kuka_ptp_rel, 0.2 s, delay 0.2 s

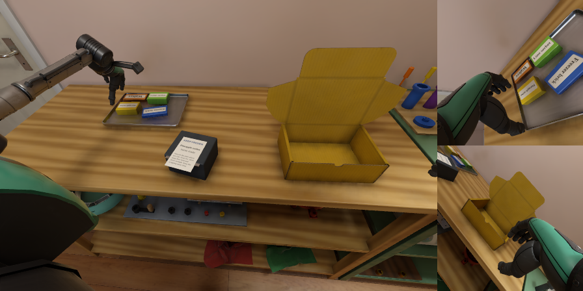R joints 57 92 -57 129 92 -28 -11, 452 -223 1032, 31 17 -94, 67 66 34, 55, tips 15 12 124, 21 82 125, 4 82 126, -13 82 122, -27 85 109. L joints 48 75 -38 74 44 -65 23, 506 670 974, -15 31 -94, -87 -50 -3, 80, tips 15 1 124, 21 -94 125, 4 -94 125, -13 -95 121, -27 -94 107. Torso joints 282. Base. Head 27 41. Camera 112 42 1339, 61 34 -71, 45 -89 -4

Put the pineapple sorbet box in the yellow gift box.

R: PTP_REL {A1 -0.03, A2 0.22, A3 -0.06, A4 -0.01, A5 0.46, A6 0.18, A7 -0.45}
R: GRIP(54.9)
L: PTP_REL {A1 -0.07, A2 0.17, A3 0.01, A4 0.34, A5 0.00, A6 -0.12, A7 0.21}
L: GRIP(80.3)
SET_base({forward 1.2, left 11.6, turn_left -0.90})
